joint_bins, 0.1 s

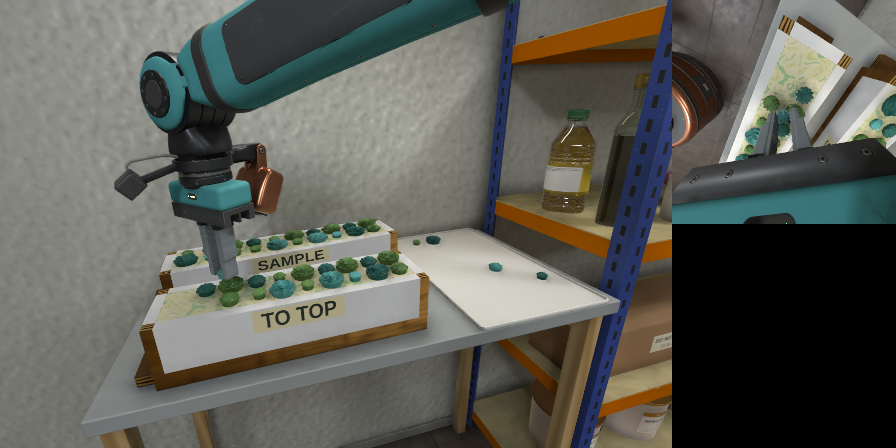R joints -46 21 82 0 77 94, 620 577 138, 0 -1 -100, 75 67 0, 17. Camera 184 507 334, 92 -20 -33, -23 -97 -5

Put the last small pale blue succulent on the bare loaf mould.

126 129 128 128 128 128 35
